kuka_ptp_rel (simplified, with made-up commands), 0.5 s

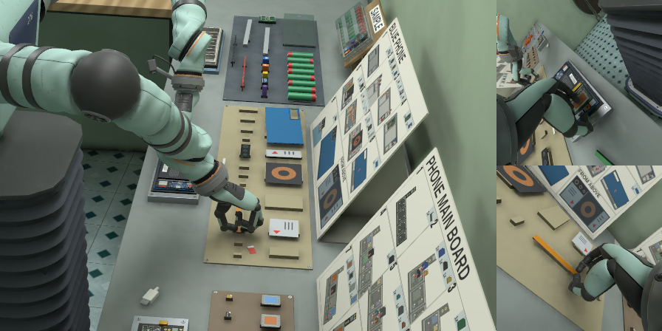R joints 105 57 -121 115 -157 56 -84, 515 -179 5, 0 1 -100, 100 -2 0, 0, tips 15 30 90, 16 46 91, 5 37 53. L joints 94 59 -99 121 101 -42 -1, 380 78 24, -1 13 -99, -1 99 13, 14, tips 14 -21 91, 14 -57 91, 5 -36 62. Torso joints 229. Base. Camera 530 -1356 853, -1 86 -52, 100 4 5

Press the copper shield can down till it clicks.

R: PTP_REL {A1 0.00, A2 -0.02, A3 0.00, A4 -0.05, A5 0.05, A6 -0.03, A7 -0.02}
R: GRIP(0.5)
L: PTP_REL {A1 -0.51, A2 -0.24, A3 -0.08, A4 -0.44, A5 -0.34, A6 0.21, A7 -0.32}
L: GRIP(13.7)
